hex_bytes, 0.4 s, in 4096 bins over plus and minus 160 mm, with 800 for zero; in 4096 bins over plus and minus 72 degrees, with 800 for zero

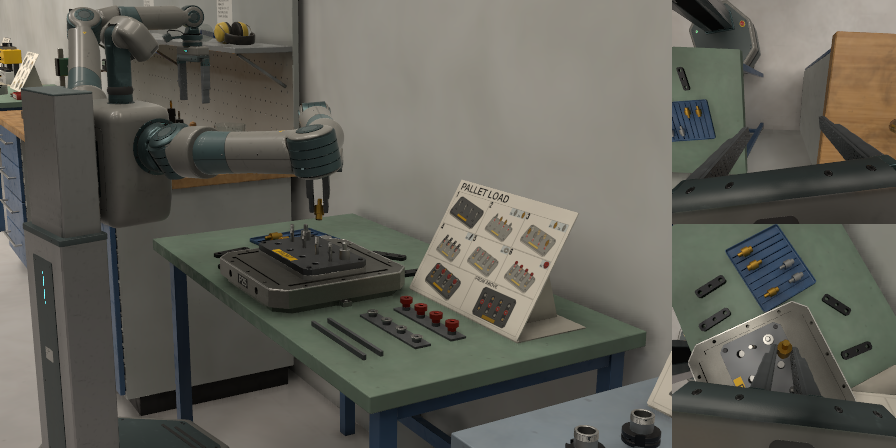R -46 517 2290, 3 94 34, 100 1 -10, 25. L -461 309 2979, 0 100 0, -63 0 78, 128. Base. Camera 703, 0 24 97, 100 0 0

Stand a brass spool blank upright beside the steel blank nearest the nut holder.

51591A76588C97671DFFF800800800800800800000800800800
